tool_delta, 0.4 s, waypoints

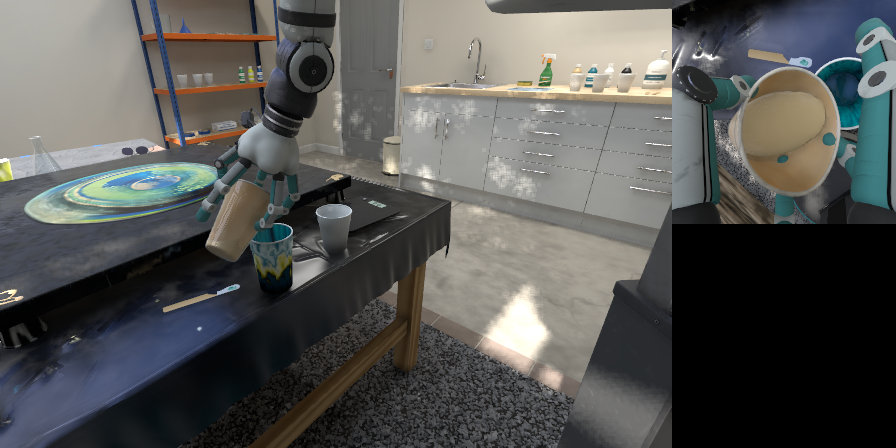R -159 229 565, -45 89 6, 85 45 -27, 80, tips 0 -48 146, 89 -29 145, 28 39 146, -28 39 146, -89 -29 145. Camera 433, -1 43 90, 100 3 0

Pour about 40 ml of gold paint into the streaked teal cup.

R500500500500500500486t500524493i501500500m487482494r513481494l500500500
